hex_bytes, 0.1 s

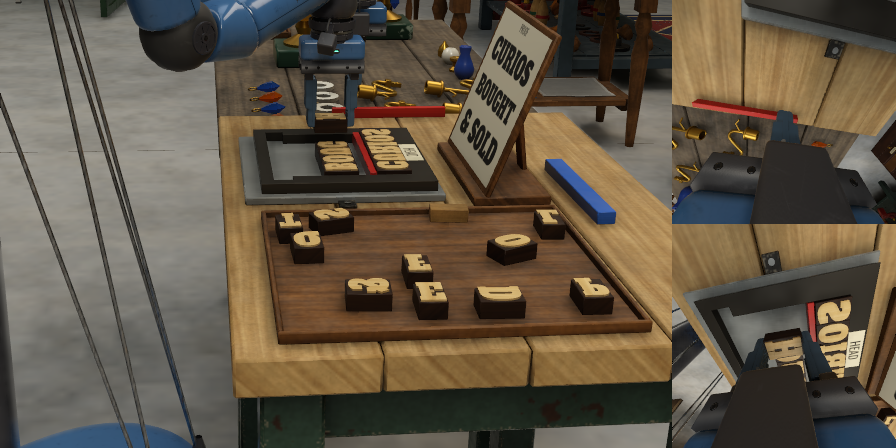R 0 469 1657, 0 100 0, 99 0 11, 49. L 41 454 1859, 0 100 0, -99 0 -11, 0. Base. Camera 536, 1 36 93, 100 -2 0

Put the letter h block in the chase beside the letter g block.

7F97FC88480080080095D800800800800800800FFF800800800
